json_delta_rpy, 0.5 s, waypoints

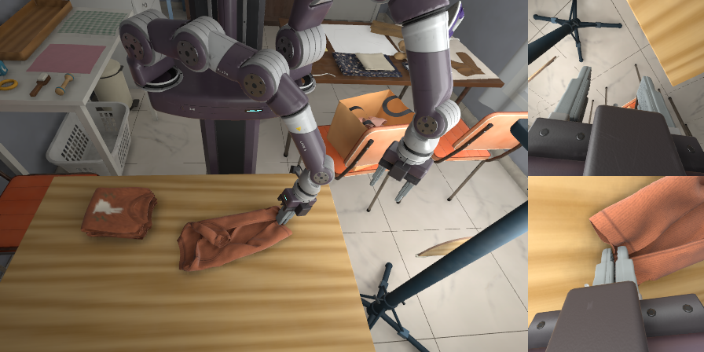R 344 162 796, 10 -35 -93, 27 -89 37, 6. L 371 409 989, 1 0 -100, -71 -70 -1, 60. Base. Camera 759 20 1528, -62 11 -78, 7 99 8

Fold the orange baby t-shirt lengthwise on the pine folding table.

{"right": {"position": {"x": 2.8, "y": -10.3, "z": 25.1}, "rotation": {"roll": 5.0, "pitch": 1.8, "yaw": 0.1}, "grip": 0.01}, "left": {"position": {"x": 1.0, "y": -0.1, "z": -0.3}}}
